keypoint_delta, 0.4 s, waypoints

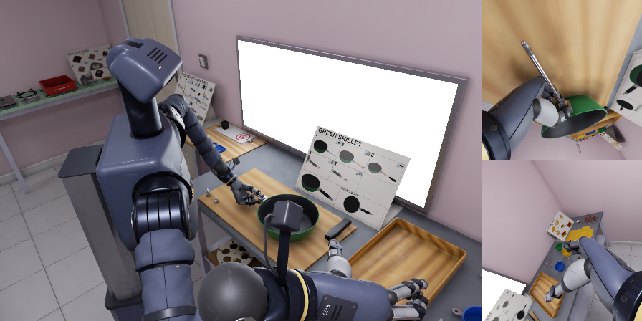R 157 379 316, 50 38 78, 80 12 -58, 96, tips 15 -12 123, 21 106 124, 4 106 125, -13 107 122, -28 104 102. L 24 885 1117, 86 4 -50, 5 -100 -1, 7, tips 15 -31 124, 15 -61 125, 7 -45 63, -10 -43 56, -22 -42 51. Camera 949, -4 53 85, 100 7 0

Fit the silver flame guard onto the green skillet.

R500500500500500500500500500 L501500499500507499501492499t501488496i502514495m500500500r500500500l501501501
